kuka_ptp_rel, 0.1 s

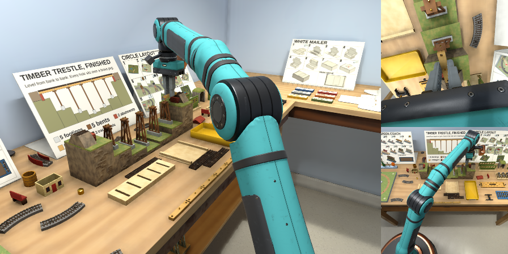R joints -16 30 52 0 98 53, 907 249 159, 0 0 -100, 59 80 0, 13. Base. Camera -134 241 445, 92 -6 -38, -7 -100 -1

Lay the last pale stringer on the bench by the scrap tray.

GRIP(8.6)
